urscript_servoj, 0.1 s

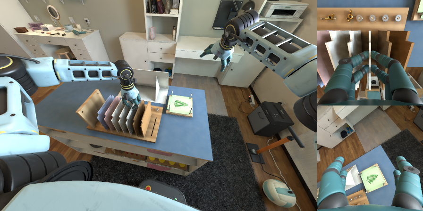R joints 103 12 -92 49 -103 67 -24, 732 -98 1156, 62 4 -79, -33 -89 -30, 112, tips 19 -66 131, 19 66 131, -19 66 131, -19 -66 131. L joints 114 58 -125 107 -82 73 -42, 462 277 964, 0 0 -100, 8 -100 0, 0, tips 19 6 130, 19 -7 131, -19 -7 131, -19 6 131. Torso joints 724. Base. Head 17 50. Camera 128 24 1425, 62 19 -76, 29 -96 0
servoj([1.8009, 0.2113, -1.6076, 0.8496, -1.7900, 1.1715, -0.4253]) # right
rq_move(0) # right
set_thumb([0.019, -0.066, 0.131]) # right
set_index([0.019, 0.066, 0.131]) # right
set_middle([-0.019, 0.066, 0.131]) # right
set_ring([-0.019, -0.066, 0.131]) # right
servoj([1.9871, 1.0154, -2.1730, 1.8606, -1.4339, 1.2786, -0.7308]) # left
rq_move(255) # left
set_thumb([0.019, 0.006, 0.130]) # left
set_index([0.019, -0.007, 0.131]) # left
set_middle([-0.019, -0.007, 0.131]) # left
set_ring([-0.019, 0.006, 0.131]) # left
set_torso([0.724])
set_base([0.000, 0.000, 0.0000])
set_head([0.2947, 0.8665])

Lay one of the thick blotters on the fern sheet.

servoj([2.0001, 1.0174, -2.1646, 1.8615, -1.4221, 1.2966, -0.7330]) # left
set_thumb([0.019, -0.024, 0.109]) # left
set_index([0.019, 0.036, 0.093]) # left
set_middle([-0.019, 0.035, 0.094]) # left
set_ring([-0.019, -0.033, 0.095]) # left
set_base([0.000, 0.000, -0.0001])
